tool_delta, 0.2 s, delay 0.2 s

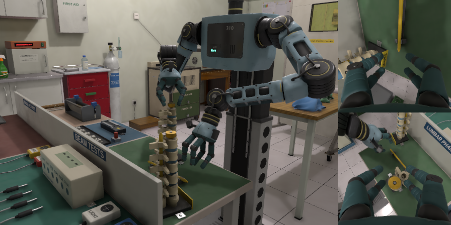R 10 233 1029, 6 79 -61, -100 1 -9, 46, tips 19 -31 131, 19 31 131, -19 29 131, -19 -29 132. L 83 395 832, -38 87 -33, 64 50 58, 44, tips 19 30 131, 19 -30 131, -19 -30 131, -19 30 131. Base. Camera 484, 0 26 96, 100 0 0

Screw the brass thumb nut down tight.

R508501489502498495485t500510497i500486497m500488496r500512496 L500500500500500500478t500488500i500512500m500512500r500488500 B500500500
